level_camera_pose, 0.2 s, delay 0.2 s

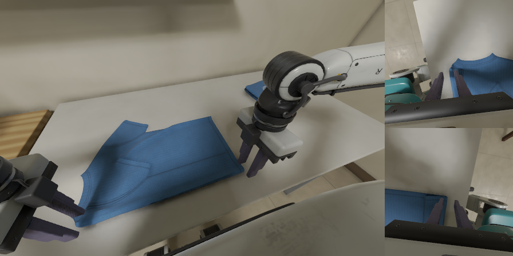R 158 351 175, 2 100 -9, 31 -9 -95, 34. L -262 351 41, 3 100 -9, -31 9 95, 34. Base. Head -18 47. Camera 1182, 0 73 68, 100 0 0
R540588294502600491531491405034 L434588260503600491469509595034 B500500500 E500500

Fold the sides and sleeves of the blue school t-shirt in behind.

R538584297501600495531494405034 L434583265502600495469505595034
